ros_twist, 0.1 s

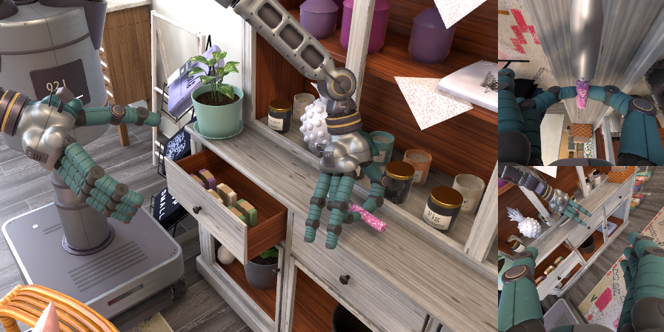R 686 -13 1037, 48 73 -48, 70 -65 -30, 202, tips 0 -119 232, 37 116 235, 0 116 235, -37 116 235. L 944 449 798, 42 -3 -91, 1 100 -3, 19, tips 0 28 207, 37 -150 218, 0 -19 209, -37 -150 218. Camera 1452 -321 1580, -64 51 -58, 62 78 0

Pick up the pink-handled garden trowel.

right_twist: {linear: {x: 0.000, y: 0.000, z: 0.000}, angular: {x: 0.00, y: 0.00, z: 0.00}}
right_gripper: {position: 0.202}
right_thumb: {thumb_x: 0.000, thumb_y: 0.000, thumb_z: 0.000}
right_index: {index_x: 0.000, index_y: 0.000, index_z: 0.000}
right_middle: {middle_x: 0.000, middle_y: 0.000, middle_z: 0.000}
right_ring: {ring_x: 0.000, ring_y: 0.000, ring_z: 0.000}
left_twist: {linear: {x: -0.023, y: -0.031, z: 0.066}, angular: {x: 0.00, y: 0.00, z: 0.00}}
left_gripper: {position: 0.003}
left_thumb: {thumb_x: 0.000, thumb_y: 0.000, thumb_z: 0.000}
left_index: {index_x: 0.000, index_y: 0.033, index_z: 0.025}
left_middle: {middle_x: 0.000, middle_y: 0.000, middle_z: 0.000}
left_ring: {ring_x: 0.000, ring_y: 0.034, ring_z: 0.025}
